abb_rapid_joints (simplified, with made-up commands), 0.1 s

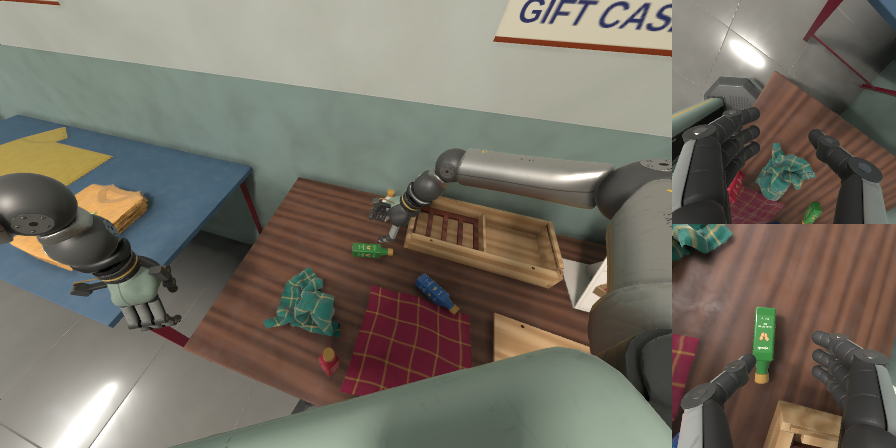R joints 83 57 -103 94 -48 4 134, 587 -261 918, 22 36 -91, 97 -16 18, 65, tips 0 -42 144, 23 40 147, 0 41 147, -23 40 147. L joints 123 58 -132 128 -70 6 -26, 410 301 1015, -1 0 -100, 100 -1 -1, 56, tips 0 38 145, 23 -36 146, 0 -36 146, -23 -36 146. Torso joints 811. Base. Head -12 50. Camera 130 -17 1533, 63 -13 -77, -21 -98 0
T_ROB_R: MoveAbsJ [82.8,56.7,-102.5,94.1,-48.4,3.7,133.7], v10, fine, tool0;
T_ROB_R: g_MoveTo 64.7;
T_ROB_R: Set_thumb [0.0,-41.8,144.5];
T_ROB_R: Set_index [23.0,39.8,146.7];
T_ROB_R: Set_middle [0.0,40.6,146.6];
T_ROB_R: Set_ring [-23.0,40.4,146.5];
T_ROB_L: MoveAbsJ [123.1,58.0,-131.6,128.1,-70.1,5.7,-25.7], v10, fine, tool0;
T_ROB_L: g_MoveTo 55.8;
T_ROB_L: Set_thumb [0.0,37.9,145.0];
T_ROB_L: Set_index [23.0,-35.6,146.4];
T_ROB_L: Set_middle [0.0,-35.6,146.4];
T_ROB_L: Set_ring [-23.0,-35.6,146.4];
Set_torso [811.1];
Set_base [0.0,0.0,0.0];
Set_head [-12.1,49.9];

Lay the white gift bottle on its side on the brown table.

T_ROB_R: MoveAbsJ [87.7,49.9,-104.6,94.5,-57.0,-7.5,132.7], v300, fine, tool0;
T_ROB_R: g_MoveTo 66.4;
T_ROB_R: Set_thumb [0.0,-42.9,144.5];
T_ROB_R: Set_index [23.0,40.5,146.7];
T_ROB_R: Set_middle [0.0,41.3,146.5];
T_ROB_R: Set_ring [-23.0,41.2,146.5];
T_ROB_L: MoveAbsJ [123.1,58.1,-131.6,128.2,-70.1,5.6,-25.7], v10, fine, tool0;
T_ROB_L: g_MoveTo 55.3;
T_ROB_L: Set_thumb [0.0,38.0,145.2];
T_ROB_L: Set_index [23.0,-35.9,146.5];
T_ROB_L: Set_middle [0.0,-35.9,146.5];
T_ROB_L: Set_ring [-23.0,-35.9,146.5];
Set_base [0.2,0.1,0.0];
